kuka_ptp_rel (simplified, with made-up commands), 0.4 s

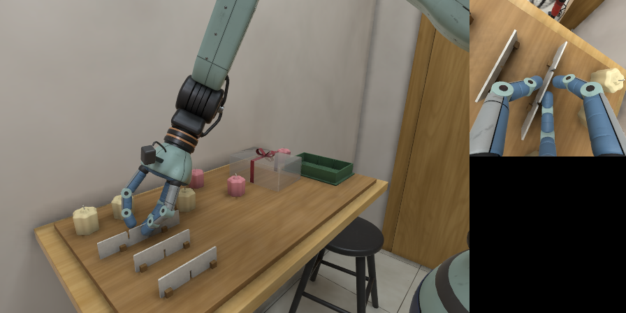R joints -12 33 109 58 38 -42, 426 242 822, -3 56 -83, 100 5 0, 18, tips 0 -17 147, 15 8 146, -15 8 146. Torso joints 225. Base. Camera -7 412 1086, 71 -64 -30, -67 -74 0

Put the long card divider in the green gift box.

PTP_REL {A1 -0.03, A2 0.71, A3 -0.05, A4 0.86, A5 -0.35, A6 -1.04}
GRIP(18.2)
